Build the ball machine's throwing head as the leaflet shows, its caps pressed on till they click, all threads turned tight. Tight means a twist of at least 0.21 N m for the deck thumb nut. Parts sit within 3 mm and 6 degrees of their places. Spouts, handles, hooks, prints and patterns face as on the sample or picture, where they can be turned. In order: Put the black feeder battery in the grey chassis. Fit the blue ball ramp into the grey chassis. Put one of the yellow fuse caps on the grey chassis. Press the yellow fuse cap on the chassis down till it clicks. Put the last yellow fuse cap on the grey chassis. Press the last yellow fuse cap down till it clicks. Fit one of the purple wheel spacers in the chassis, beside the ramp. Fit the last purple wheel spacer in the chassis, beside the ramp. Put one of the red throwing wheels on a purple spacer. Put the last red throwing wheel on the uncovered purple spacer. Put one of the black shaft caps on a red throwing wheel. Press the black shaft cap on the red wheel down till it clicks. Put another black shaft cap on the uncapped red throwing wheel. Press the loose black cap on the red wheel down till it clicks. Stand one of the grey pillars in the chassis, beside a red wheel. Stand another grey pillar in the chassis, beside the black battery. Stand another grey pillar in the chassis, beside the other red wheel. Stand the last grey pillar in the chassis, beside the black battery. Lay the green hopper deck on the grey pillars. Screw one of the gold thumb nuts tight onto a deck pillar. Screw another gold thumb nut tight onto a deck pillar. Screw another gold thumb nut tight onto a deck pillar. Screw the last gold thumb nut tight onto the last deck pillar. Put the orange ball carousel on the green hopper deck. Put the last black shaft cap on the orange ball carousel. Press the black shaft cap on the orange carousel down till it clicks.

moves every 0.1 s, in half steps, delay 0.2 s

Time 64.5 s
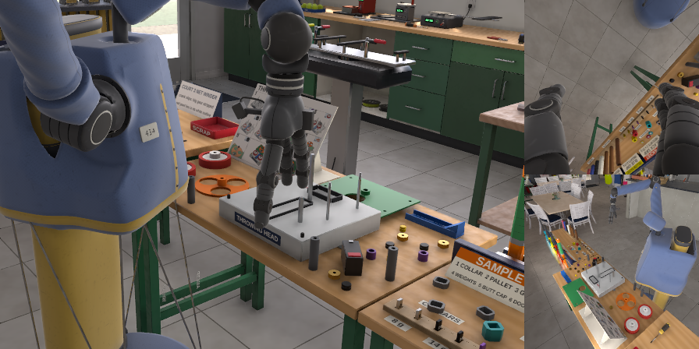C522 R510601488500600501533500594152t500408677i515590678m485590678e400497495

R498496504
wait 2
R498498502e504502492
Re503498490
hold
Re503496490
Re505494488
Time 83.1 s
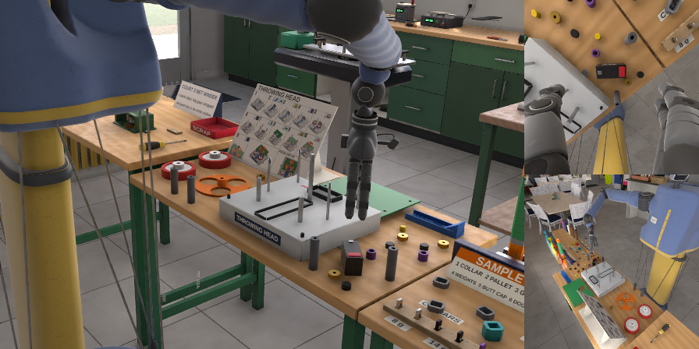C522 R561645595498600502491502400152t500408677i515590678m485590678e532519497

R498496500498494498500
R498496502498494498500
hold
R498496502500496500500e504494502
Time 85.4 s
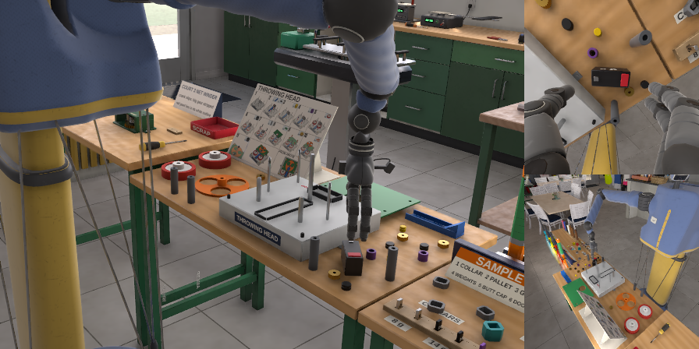C522 R561667595500600500499500400125t500426677i515573678m485573678e540521507

R496524498t500502500i500499500m500499500e500520504
R498508500t500513501i500492501m500492501e498510498
Rt500502499i500501499m500501499
R498498502t500504500i500496500m500496500
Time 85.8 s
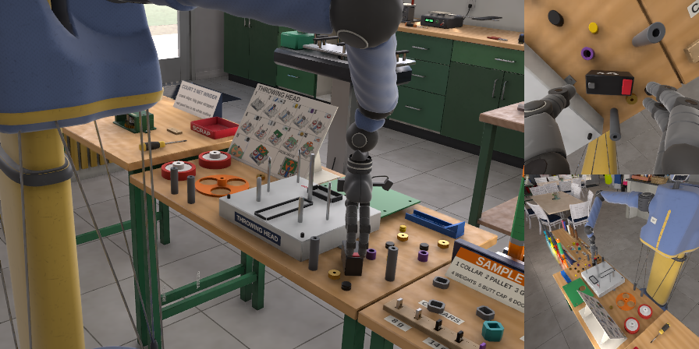C522 R561673595500600499499499400120t500427678i515569679m485569679e541525508

Rt500495498i500505499m500505499
Rt500497499
hold
R498502502t500506500i500495500m500495500
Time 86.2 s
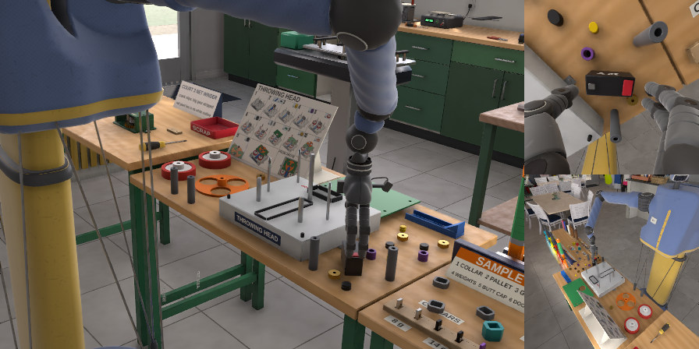C522 R561674595500600500499500400116t500430677i515568678m485568678e541525508

R498514504i500495500m500495500
R500526506i500495500m500495500
R500532504
R498534502t500510501i500492501m500492501
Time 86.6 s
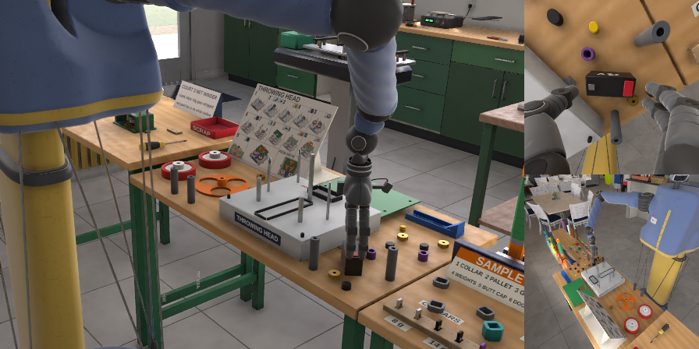C522 R561676596500600500499500400108t500435677i515565678m485565678e543526510

R496530500t500498500i500498500m500498500
R498520500t500507500i500491500m500491500
R496510498t500496499i500502499m500502499
Ri500503500m500503500
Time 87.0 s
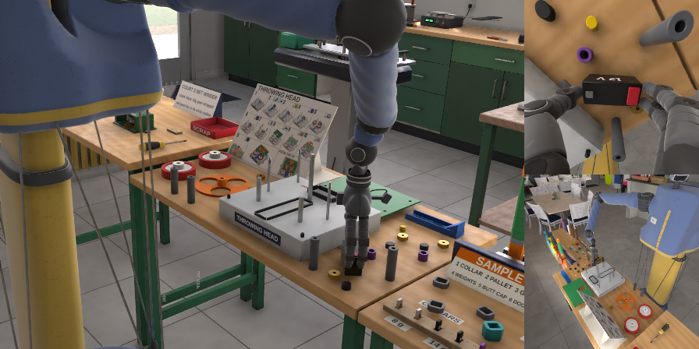C522 R562683596500600500499500400100t500438677i515560678m485560678e544529513

R498498500m500505500
hold
Rm500501500
hold
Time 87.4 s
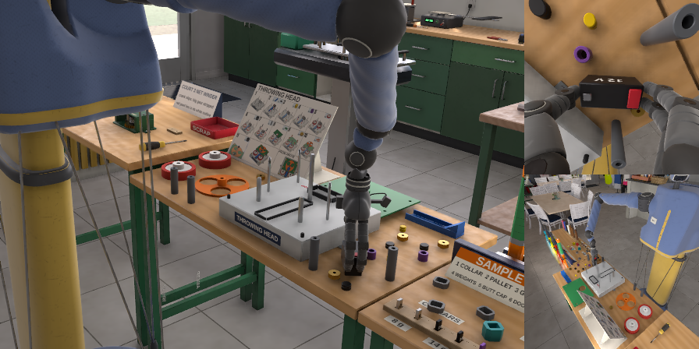C522 R562684596500600500499500400104t500436676i515562678m485563678e544529513

Rt500507500i500492500m500492500
Rt500506500i500490500m500490500
Ri500496500m500495500
Rt500498500m500500499
Rt500510500i500491500m500491500
Rt500524499i500481499m500481499
Rt500533496i500474497m500474498
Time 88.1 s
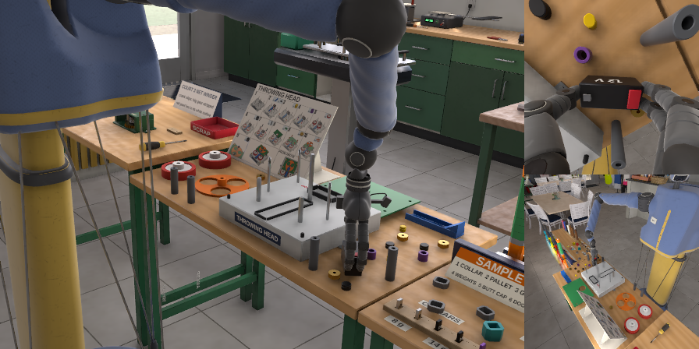C522 R562684596500600500499500400093t500441676i515556678m485556678e544529513

hold
Rt500533495i500473497m500473497
Rt500531496i500475497m500474498
Rt500529496i500476497m500476498
Rt500528497i500477498m500477498
Rt500527497
Ri500478498m500478498
Rt500526497
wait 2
R496474502
R498448502
R500416508500504498500
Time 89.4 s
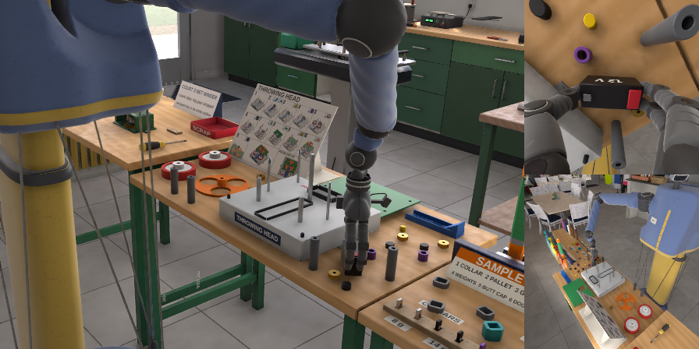C522 R561683596500600500499500400091t500442677i515555678m485555678e544529513

R503392514500510500500
R509382525500518500500e489468483
R518384539500528500500e502470500
R527394555500540500500e517474523
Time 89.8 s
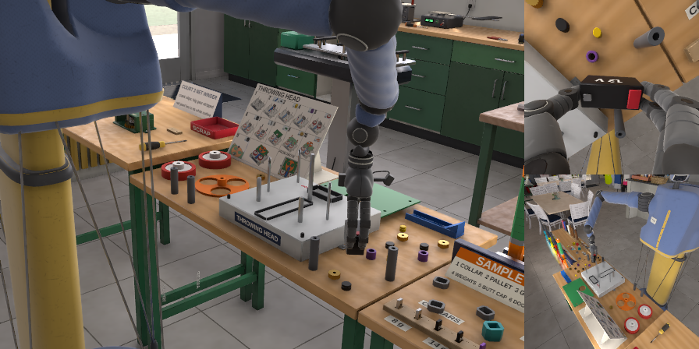C522 R563664599501600500492500400091t500442677i515555678m485555678e540523507

R534406566498550502500e532478542
R536422576498558502500e541482556
R537438584500564500500e546486565
R529454586500566500500e546488569
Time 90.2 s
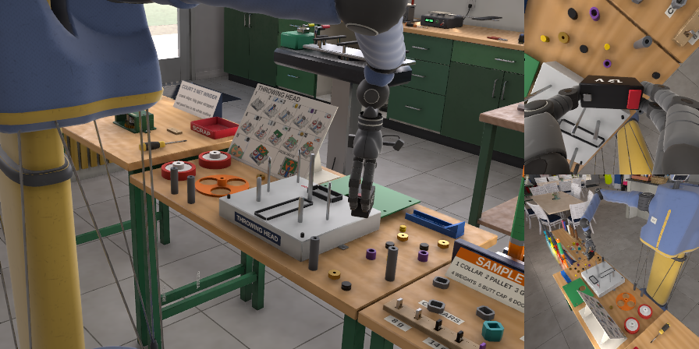C522 R571644613500600500454500411091t500442677i515555678m485555678e546518514

R523464585500566500500e546492571
R515474583500566500500e540496570
R509478580500566498500e536496568
R498478578500568498500
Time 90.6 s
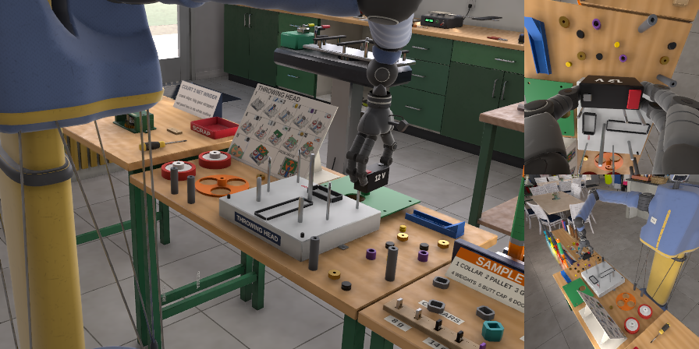C522 R576638630500600500418500443091t500442677i515555678m485555678e555516529

R491476579500568500500
R478478577500566500500
R470478576500566500500
R460482572500566500500
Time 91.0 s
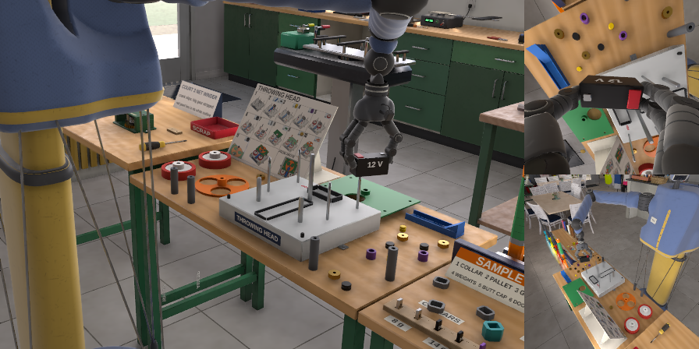C522 R575635645500600500402500482091t500442677i515555678m485555678e562516543

R454484573500566500500
R448494571500566500500
R442504571502566500500
R436528568500564500500e521486581
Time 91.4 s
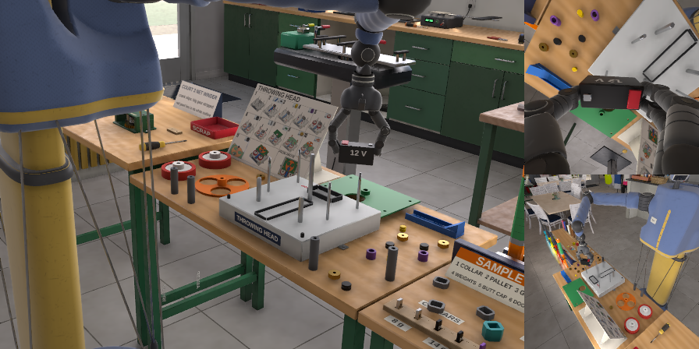C522 R566634660500600499405500530091t500442677i515555678m485555678e566518557

R438548564500562500500e519496587
R449570551500550500500e510530570
R460588534502536500500e505560544
R475588519502522500500e500560532
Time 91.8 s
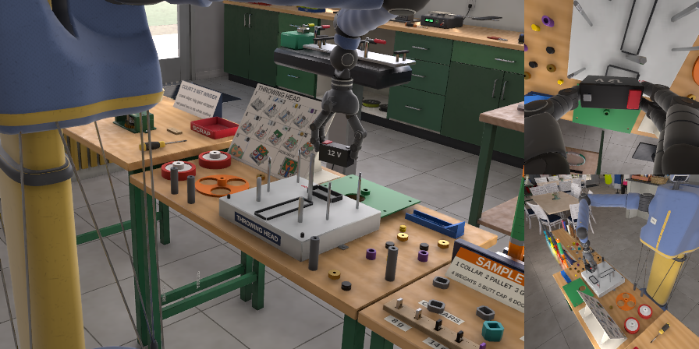C522 R553647674500600499428500569091t500442677i515555678m485555678e570521574

R484582507502512500500e497558518
R494554502502504500500e496536508
R496534498e498522500
R498512500
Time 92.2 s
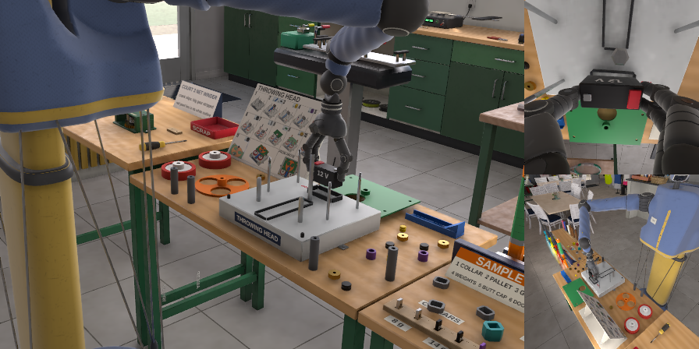C522 R551663676499600499434500575091t500442677i515555678m485555678e570531580

hold
hold
hold
hold
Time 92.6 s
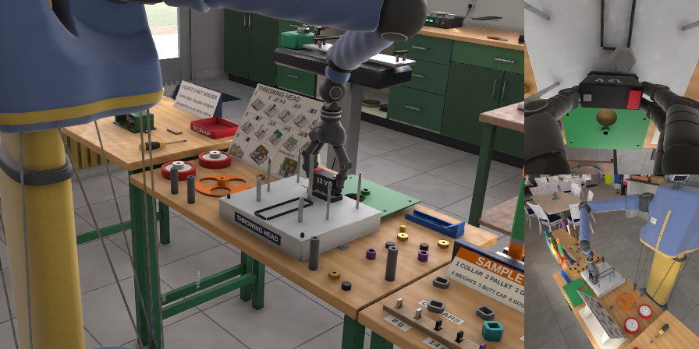C522 R551664676500600500434500575091t500442677i515555678m485555678e570532580

R496496504500502498500
R496498506
R496502506
R498504502500502500500
R496504500
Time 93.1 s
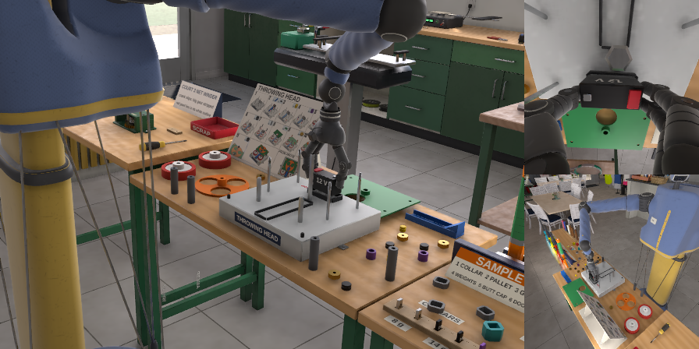C522 R551665677500600500434500575091t500442677i515555678m485555678e570533581

R498502500
R498502500
R498504500
R496504502
